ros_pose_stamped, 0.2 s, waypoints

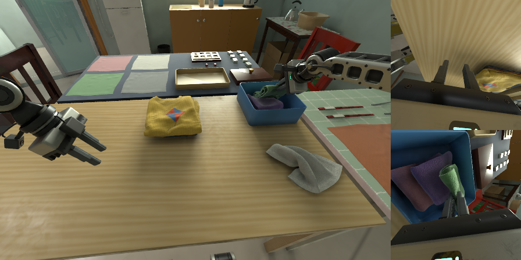R 669 -418 891, 65 -2 -76, 76 -2 65, 7. L 391 227 891, -1 -42 -91, 100 -2 -1, 35. Base. Head -6 46. Camera 120 -8 1234, 69 -7 -72, -10 -99 0
right_pose: {position: {x: 0.6688, y: -0.4184, z: 0.8912}, orientation: {x: 0.672, y: 0.655, z: 0.242, w: 0.247}}
right_gripper: {position: 0.0074}
left_pose: {position: {x: 0.3908, y: 0.2269, z: 0.8906}, orientation: {x: 0.696, y: 0.684, z: -0.156, w: 0.149}}
left_gripper: {position: 0.0347}
base: {forward: 0.0000, left: 0.0000, turn_left: 0.000}
head: {pan: -0.101, tilt: 0.798}

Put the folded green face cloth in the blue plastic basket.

right_pose: {position: {x: 0.6512, y: -0.4172, z: 0.8776}, orientation: {x: 0.675, y: 0.659, z: 0.232, w: 0.236}}
right_gripper: {position: 0.0060}
left_pose: {position: {x: 0.3908, y: 0.2269, z: 0.8907}, orientation: {x: 0.696, y: 0.684, z: -0.156, w: 0.149}}
base: {forward: 0.0001, left: 0.0001, turn_left: 0.001}
